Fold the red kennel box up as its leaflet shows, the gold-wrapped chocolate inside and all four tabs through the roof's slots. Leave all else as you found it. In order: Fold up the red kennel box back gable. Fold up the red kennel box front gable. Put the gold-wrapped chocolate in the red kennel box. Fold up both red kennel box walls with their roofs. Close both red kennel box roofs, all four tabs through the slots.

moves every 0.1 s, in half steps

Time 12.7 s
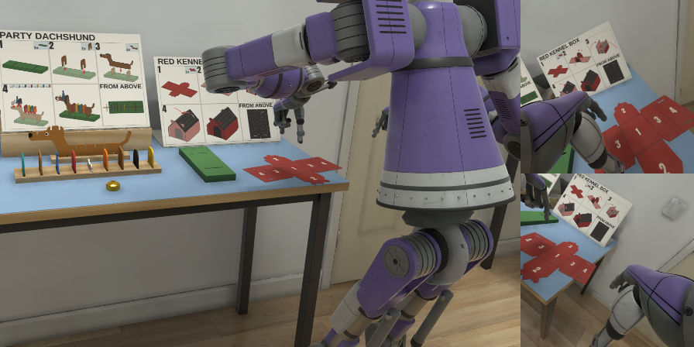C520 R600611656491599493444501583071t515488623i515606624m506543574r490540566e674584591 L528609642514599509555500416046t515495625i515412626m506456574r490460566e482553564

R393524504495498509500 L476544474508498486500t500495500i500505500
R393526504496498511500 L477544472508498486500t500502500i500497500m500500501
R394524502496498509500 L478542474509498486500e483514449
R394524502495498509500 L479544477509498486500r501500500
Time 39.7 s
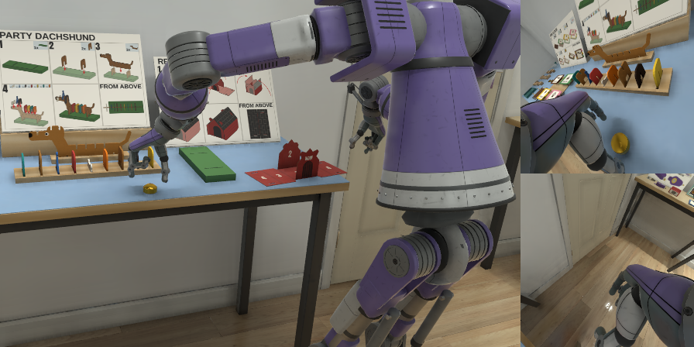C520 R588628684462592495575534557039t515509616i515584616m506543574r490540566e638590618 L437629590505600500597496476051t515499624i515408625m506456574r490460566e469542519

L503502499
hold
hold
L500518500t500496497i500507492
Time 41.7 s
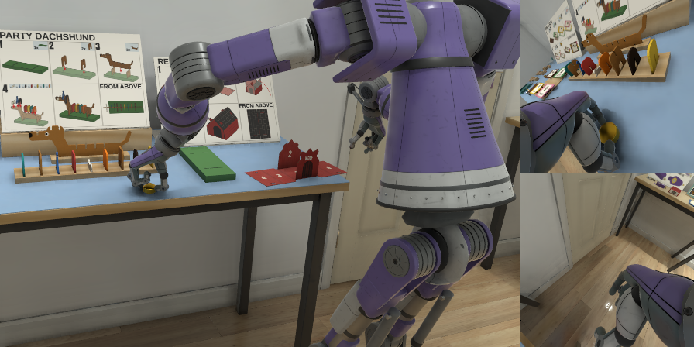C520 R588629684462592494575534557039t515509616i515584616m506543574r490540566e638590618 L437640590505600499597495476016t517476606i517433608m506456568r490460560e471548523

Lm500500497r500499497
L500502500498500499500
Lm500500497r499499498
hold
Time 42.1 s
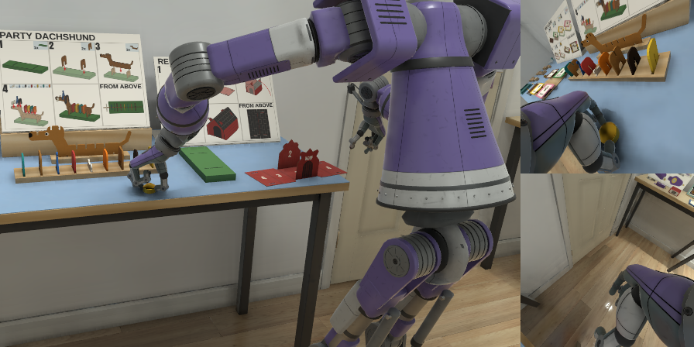C520 R588629684462592494575534557039t515509616i515584616m506543574r490540566e638590618 L437640590505600499597495476016t517476607i517433608m507456564r490459557e471548524

L500496500
L502470501t499496498m500499499r500498499
L509444505
L536440522500496500500
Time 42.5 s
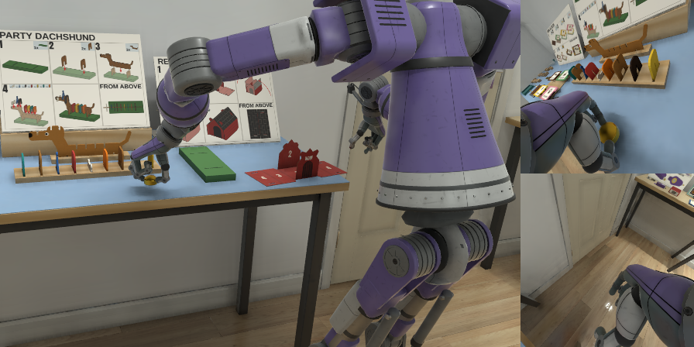C520 R588628684462592495575534557039t515509616i515584616m506543574r490540566e638590618 L439633591505600499597495477017t517476607i517432608m506455563r490457556e470545521

L567458538500492500500t500497499i501507497e497492520
L588480551500490500500e500506540
L592492556500490500500e503518553
L596498556498490499500t500498498e509528561
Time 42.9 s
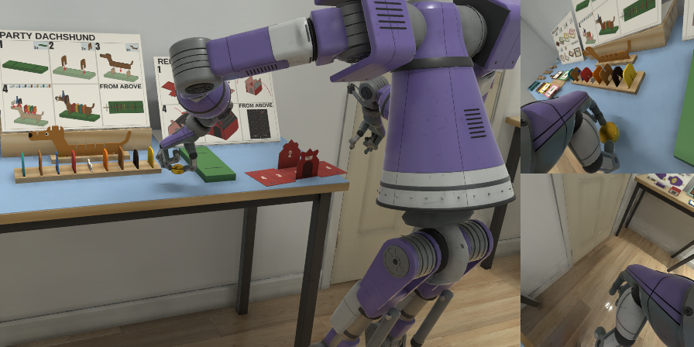C520 R588629684462593494575534557039t515509616i515584616m506543574r490540566e638590618 L456629602505600500598495483017t517476607i517432608m506455563r490457556e470546528

L594496555500490500500e514528565
L596498556500490500500t500498499e520528572
L593498555500490500500e525528574
L594500555498490499500e530530578
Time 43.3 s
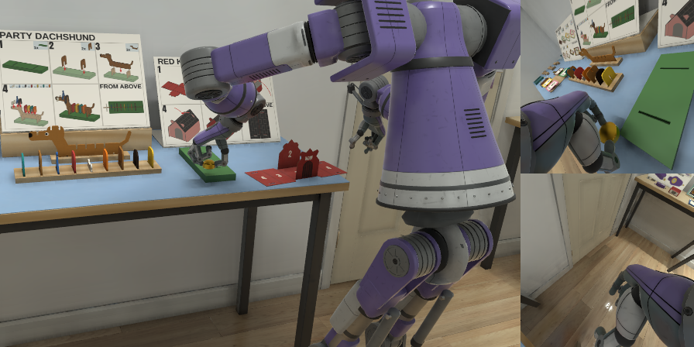C520 R588628684462592495575534557039t515509616i515584616m506543574r490540566e638590618 L476628613505600500599495491017t517476607i517433608m506455563r490457556e474552542

L594500555498490499500e534530579
L594498555500490500500e540528580
L596496556500490500500e549526579
L593496555500490500500e556524577
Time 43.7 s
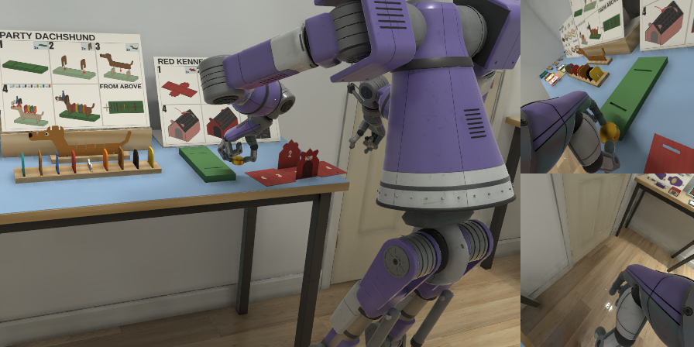C520 R588628684462592495575534557039t515509616i515584616m506543574r490540566e638590618 L495628625505600500600495498017t517476607i517433608m506455563r490457556e482557559

L596500556500490500500e563524577
L596504556500492500500r500500501e570522576
L593510555500494500500i501506498e574520569
L589516558e582518566
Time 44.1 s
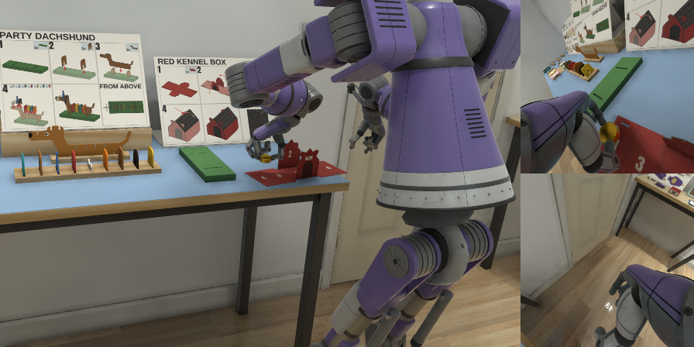C520 R588628684462593495575534557039t515509616i515584616m506543574r490540566e638590618 L515629637505600500600495504017t517476607i517433608m506455563r490457556e496562574

L589524558e588516561
L582526555e586512554
L576528548e584510545
L550528532m500500501r500501500
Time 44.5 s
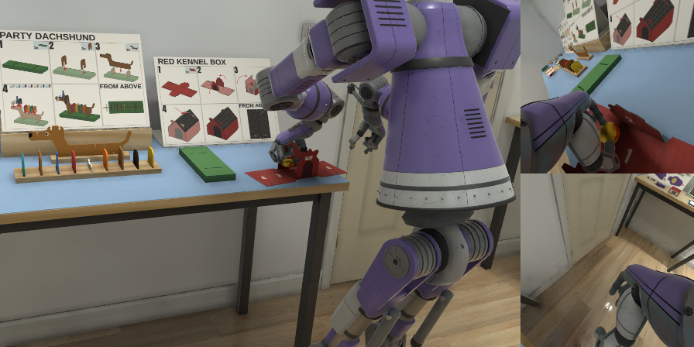C520 R588629684462593494575534557039t515509616i515584616m506543574r490540566e638590618 L531634648505600500600495504017t517476607i517433608m506455563r490457556e514565586

L529530520
L512528509t499499499r500501501
L504522501
L500512500
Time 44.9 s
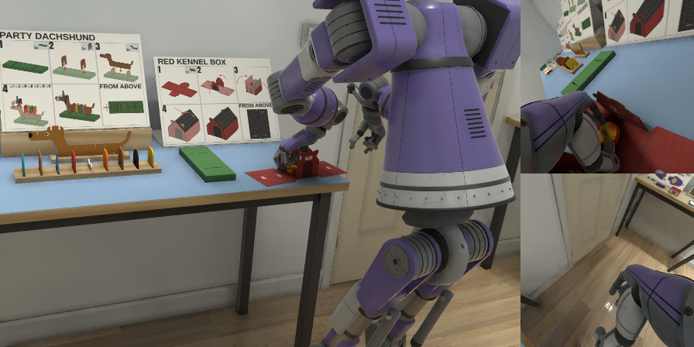C520 R588628684462592495575534557039t515509616i515584616m506543574r490540566e638590618 L533640649505600500600495504017t517476607i517433608m506455564r490458557e520567588

L500504500
hold
hold
Lt500499499i501503499
Lt500499500i500501500
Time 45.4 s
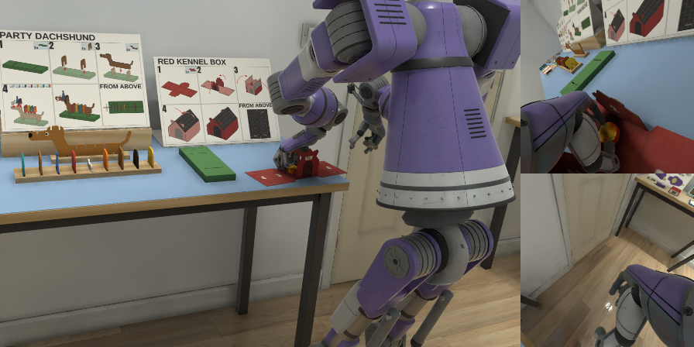C520 R588629684462592494575534557039t515509616i515584616m506543574r490540566e638590618 L533640649505600500600495504017t517476607i517433608m506455564r490458557e520567588

Lt500501500i500499500
Lt500502500i500498500
Lt500503500i500498500
Lt499503500i499497500
Lt499506500i499492499m500501504r500501503
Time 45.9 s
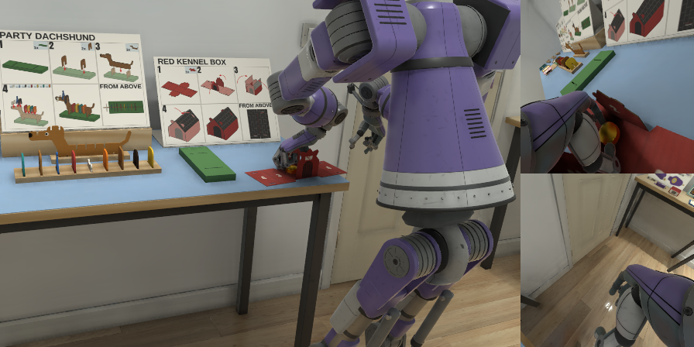C520 R588629684462592494575534557039t515509616i515584616m506543574r490540566e638590618 L533640649505600500600495504023t516480607i517429609m506455564r490458558e520567588

Lt499504500i499494499m500500506r500501505
Lt500502499m500500506r500501506
Lm500500505r500501505
L500498500m500501504
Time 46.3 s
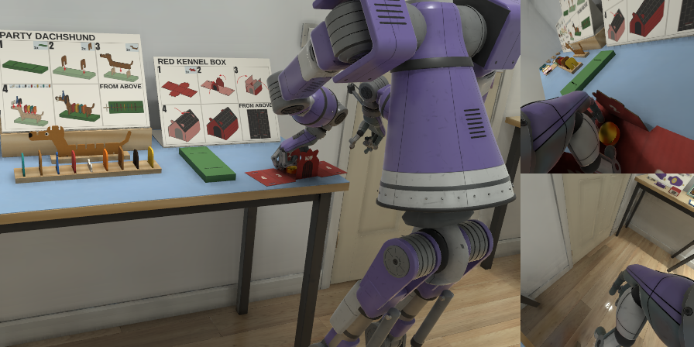C520 R588629684462592494575534557039t515509616i515584616m506543574r490540566e638590618 L533640649505600500600495504028t516483606i516424608m506456572r490460565e520567588

L500494500r500500502
L496480499501498498500m500500502
L490458492503494497500
L477450483507484494500
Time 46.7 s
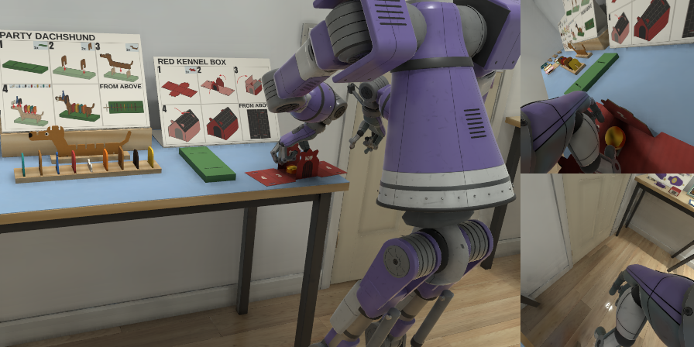C520 R588629684462592494575534557039t515509616i515584616m506543574r490540566e638590618 L532634648506600502600493506028t516483606i516424608m506456574r490459566e517566587

L462460471511476489500
L452474463514470486500e429502456
L449484459514468486500e433504451
L459488467511474489500e452504458
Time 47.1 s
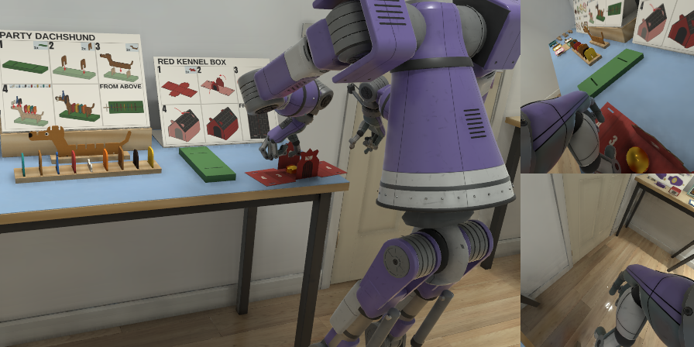C520 R588629684462592494575534557039t515509616i515584616m506543574r490540566e638590618 L523628641514598514595483526028t516483606i516424608m506456574r490459566e504566579

hold
L497498497501498498500
hold
L500500500500500500500
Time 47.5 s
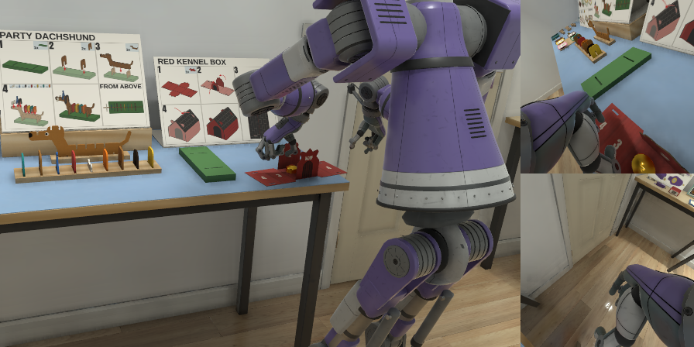C520 R588629684462592494575534557039t515509616i515584616m506543574r490540566e638590618 L522628640515598516594481528028t516483606i516424608m506456574r490459566e501566576

R485500490 L488504491503492497500t499505505i499495505
R459504474 L471512476510480491500t499507508i499493508
R433506457 L456520464513474488500i499494507
R416508445 L452524463513472488500
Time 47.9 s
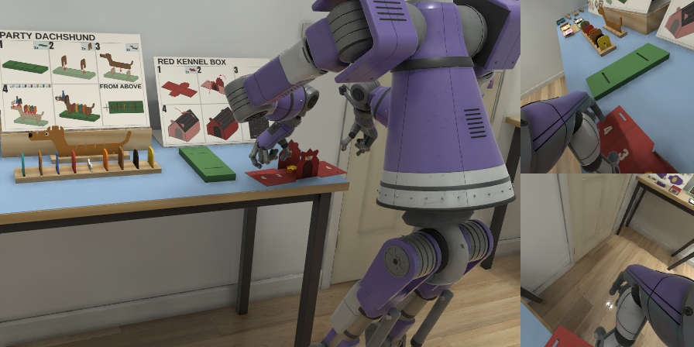C520 R578629677462592494575534557039t515509616i515584616m506543574r490540566e634592616 L516631635518595525588473539038t515490614i515416616m506456574r490459566e497569569

R418512445e450512485 L461524468512476490500t500502502i500499501
R433516457 L473520477510482491500t500501501
R454520470 L483514487507488494500
R471522480 L491506495
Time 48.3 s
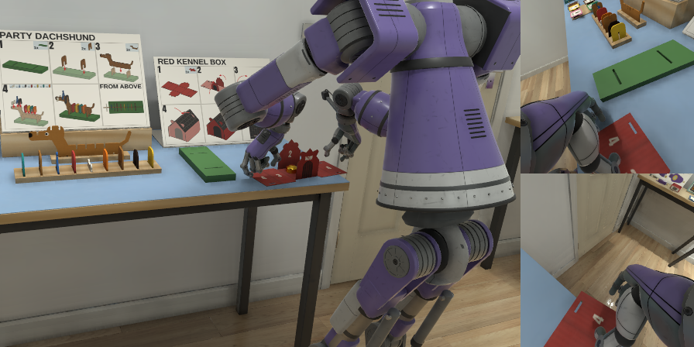C520 R566633669462593495575534557039t515509616i515584616m506543574r490540566e625594613 L510634631519592533581466547039t515491615i515416616m506456574r490459566e493571561

R485520488
hold
hold
hold
L502502501
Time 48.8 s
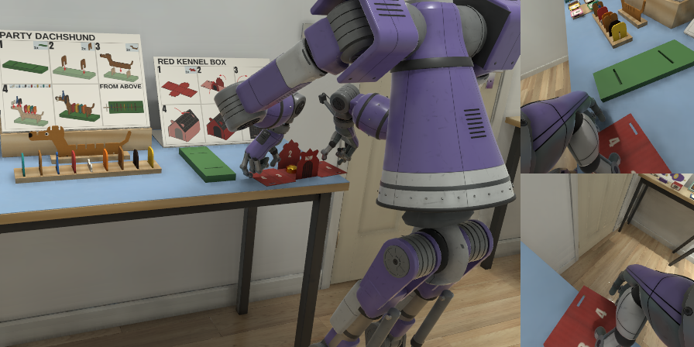C520 R565635668462592495575534557039t515509616i515584616m506543574r490540566e624594612 L510634631519592533581466547039t515491615i515416616m506456574r490459566e492571560

L506506502
L507510503
L506508502
L502504501
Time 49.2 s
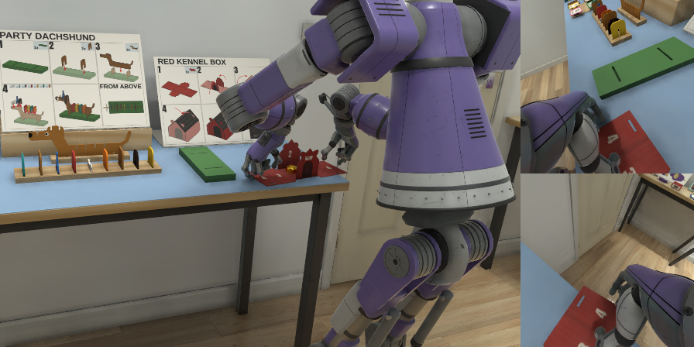C520 R565635668462592494575534557039t515509616i515584616m506543574r490540566e624594612 L511636632519592533581466547039t515491615i515416616m506456574r490459566e494572561

L502502501
hold
L500502500
hold
hold
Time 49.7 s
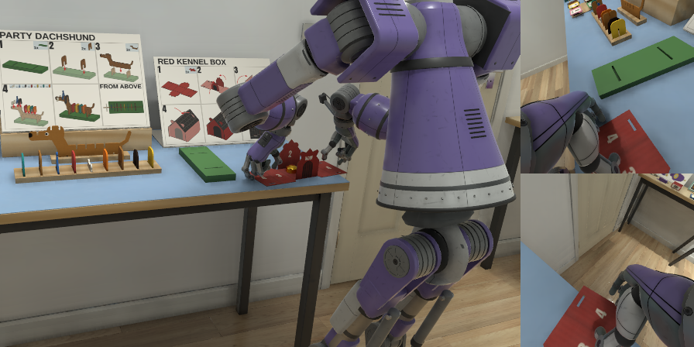C520 R565635668462592495575534557039t515509616i515584616m506543574r490540566e624594612 L512636632519592533581466547039t515491615i515416616m506456574r490459566e494572561

hold
R498514499
R497524497 L502502501
R495520496 L503502503
R495508496 L505502504
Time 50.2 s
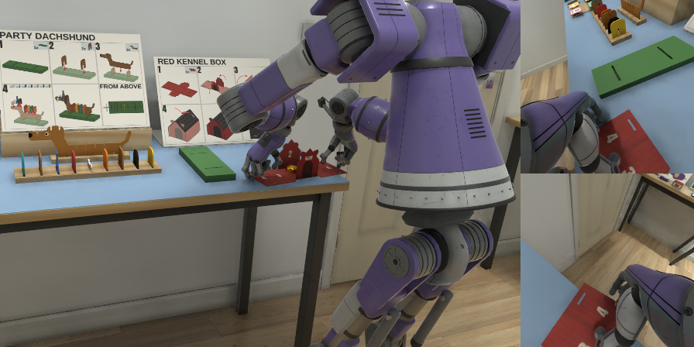C520 R564638667462593494575534557039t515509616i515584616m506543574r490540566e624595611 L512636632519592533581466548039t515491615i515416616m506456574r490459566e494572561

R493502495 L507500505
R493500495 L507500505
R493498497 L507500505
R494500498 L505500504
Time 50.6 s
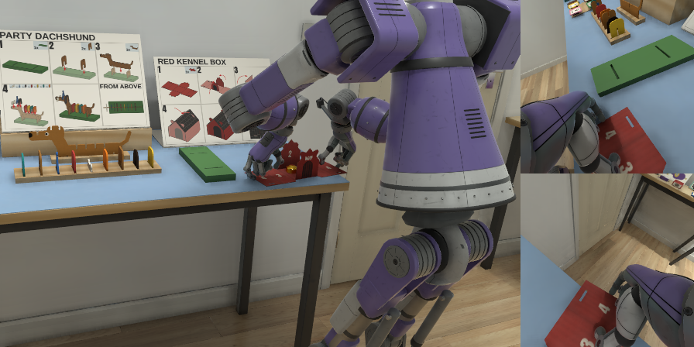C520 R563638667462592494575534557039t515509616i515584616m506543574r490540566e623595610 L513636633519592533581466547040t515491615i515416616m506456574r490459566e495573562

hold
hold
R498496499 L502496501
R498492499 L502492501
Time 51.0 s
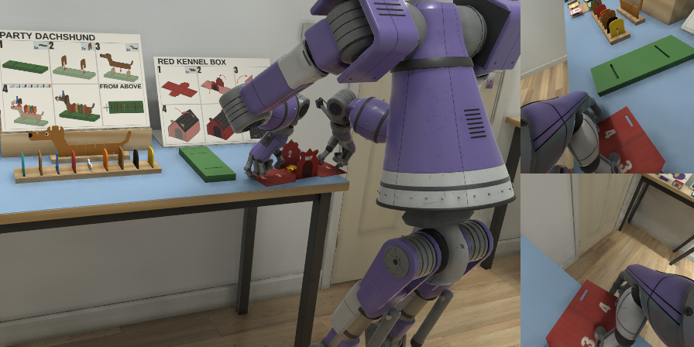C520 R563638666462593494575534557040t515509616i515585616m506543574r490540566e622595610 L513636633519593533581466547040t515491615i515414616m506456574r490459566e495573562

R498484499 L502484501i501502500
R499480497i501498500 L503478503
R495474496497498503500 L505474504501500496500i501503500
R493472495495498507500 L507472505505500493500
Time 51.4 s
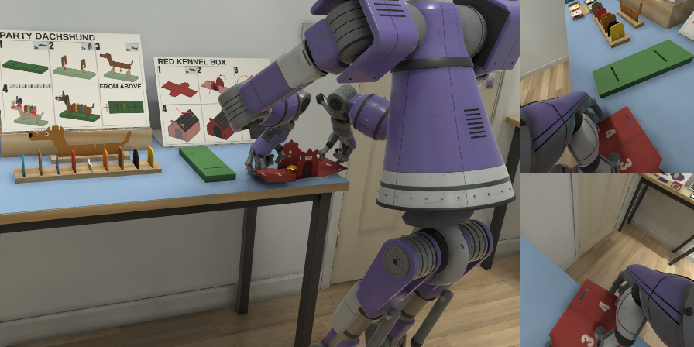C520 R562634666462592494574535558040t515509616i515585617m506543574r490540566e622595611 L514632634520592533581465547040t515491615i516415616m506456574r490459566e494572563

R491472495495498509500 L507472505505502491500i500502500
R494474493494498510500 L507474503506502490500i499500500
R493476495491498512500i499500500 L509476505509502488500i499499500
R499480497491498512500e508496507 L504482501509502486500
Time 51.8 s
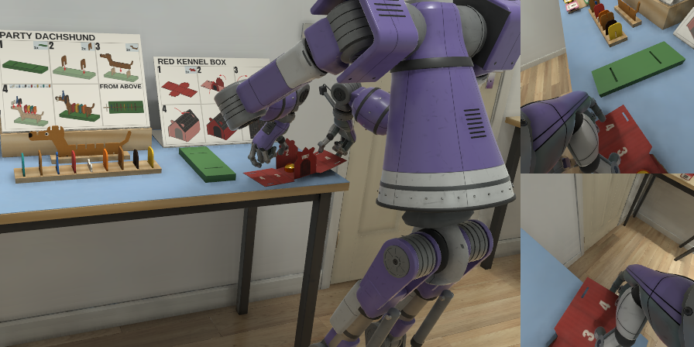C520 R560628665455589489570543557039t515509616i515584617m506543574r490540566e622595611 L516626635527589538579457544039t515491615i515416616m506456574r490459566e492571561

R514482509491496512500 L482488487507504488500e470488465
R534484524491496512500 L459494472507504488500e460484448
R546504530492498510500 L447510465504502489500
R550524532492500505500 L449528466502502488500
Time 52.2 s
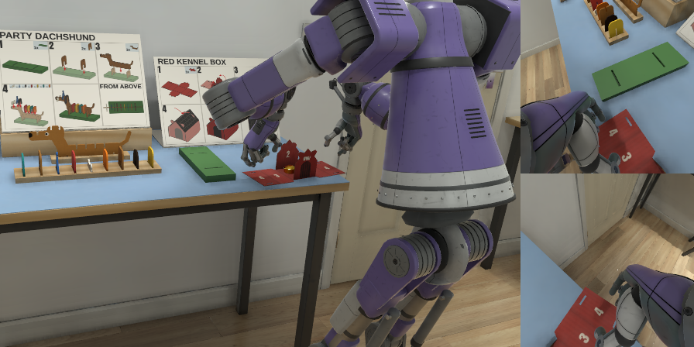C520 R566626668449584483566551555039t515509616i515584617m506543574r490540566e627594613 L510625630535584541576449541040t515491615i515416616m506456574r490459566e486569551

R545538528493500502500 L455538472
R538536525496500500500 L462538477498500495500
R522524515 L476526484
R509508505
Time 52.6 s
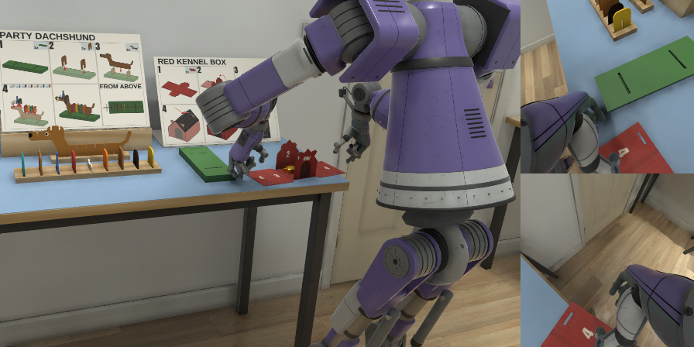C520 R573632673448583479565554553039t515509616i515584617m506543574r490540566e631593614 L502632625539583540573446541040t515491615i515416616m506456574r490459566e484569544

hold
hold
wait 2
R498500499
R496500499
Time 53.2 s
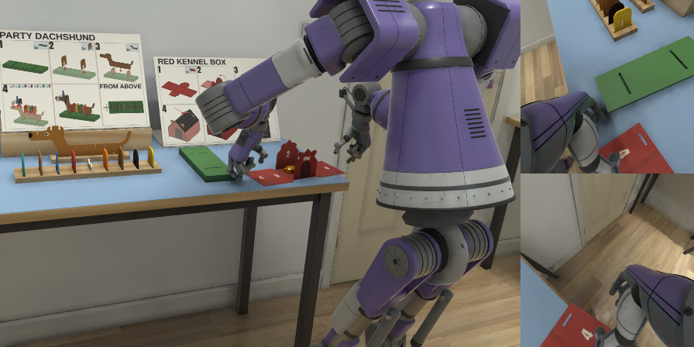C520 R573633673448583480565554553039t515509616i515584617m506543574r490540566e631593614 L502632625539583540573446541040t515491615i515416616m506456574r490459566e484569544

hold
hold
hold
R478508485508502490500 L515506510496498511500
